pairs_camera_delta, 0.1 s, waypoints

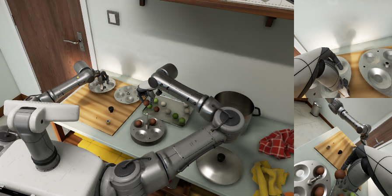R -5 17 1164, 6 69 72, -91 -26 32, 15, tips 15 27 134, 16 69 135, 7 47 74, -11 45 66. L -267 -80 1484, 34 77 54, -23 62 -75, 18, tips 16 -27 122, 18 -75 123, 7 -47 80, -11 -44 71. Base. Camera 1768, -1 -77 -64

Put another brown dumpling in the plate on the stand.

R: position x=-16 y=+37 z=-39 rotation rx=-0.7 ry=-6.1 rz=-4.4 grip=-15 thumb thumb_x=+1 thumb_y=+5 thumb_z=-1 index index_x=+0 index_y=-4 index_z=-1 middle middle_x=+0 middle_y=+0 middle_z=+1 ring ring_x=+0 ring_y=-1 ring_z=+1 | L: position x=-29 y=-25 z=+35 rotation rx=+0.4 ry=-2.7 rz=-2.2 grip=+1 thumb thumb_x=+0 thumb_y=+0 thumb_z=+0 middle middle_x=+0 middle_y=+0 middle_z=-1 ring ring_x=+0 ring_y=+0 ring_z=+0 | base forward=+0 left=+0 turn_left=+0.1
